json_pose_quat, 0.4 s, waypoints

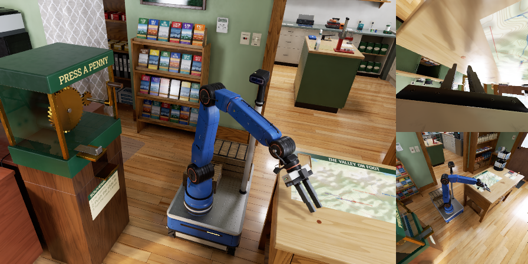R 729 531 57, 48 63 -62, -79 61 0, 32. Camera 1627 255 852, -83 -22 -51, -29 96 5
{"arm": {"position": [0.729, 0.531, 0.057], "rotation": [0.392, -0.396, 0.807, 0.195], "gripper": 0.032}}

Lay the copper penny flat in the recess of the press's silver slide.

{"arm": {"position": [0.746, 0.557, 0.027]}}
